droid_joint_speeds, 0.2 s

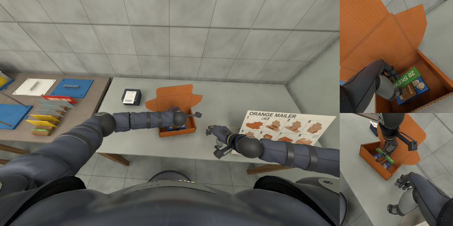R joints 31 74 -81 137 5 -51 69, 330 -221 166, 0 1 -100, 94 34 0, 60, tips 15 10 124, 21 85 125, 4 84 125, -12 85 121, -27 83 111. L joints 50 9 -92 86 12 -82 96, 496 -42 103, 3 0 -100, -99 -15 -2, 25, tips 15 -21 125, 21 -61 126, 4 -61 125, -13 -59 122, -27 -57 110. Torso joints 850. Base. Head 0 58. Camera 119 0 767, 53 0 -85, 0 -100 0

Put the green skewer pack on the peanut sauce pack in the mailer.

[0.00, 0.00, 0.00, 0.00, 0.00, 0.00, 0.00, 0.38, 0.000, 0.000, 0.000, 0.000, 0.000, 0.000, 0.000, 0.000, 0.000, 0.000, 0.000, 0.000, 0.000, 0.000, 0.000, -0.17, -0.08, -0.06, -0.33, -0.16, 0.26, 0.05, 0.89, 0.000, 0.000, 0.000, 0.000, 0.000, 0.000, 0.000, 0.000, 0.000, 0.000, 0.000, 0.000, 0.000, 0.000, 0.000, 0.000, 0.000, 0.000, 0.00, 0.00, 0.00]
